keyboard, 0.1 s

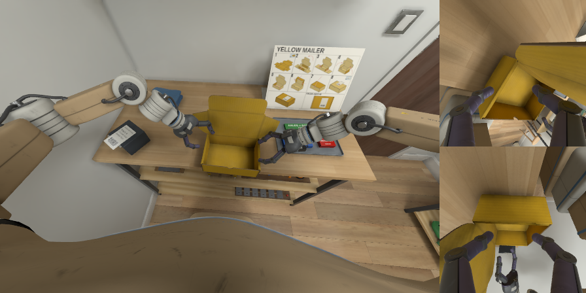R 164 497 297, -69 72 9, -12 0 -99, 68, tips 0 -42 146, 0 42 146. L -64 488 347, 48 86 14, 73 -49 47, 67, tips 0 42 146, 0 -41 147. Base. Head 5 57. Camera 600, 0 84 54, 100 0 0

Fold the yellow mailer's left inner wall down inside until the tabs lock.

L> a1 s3 k6 q5 l2
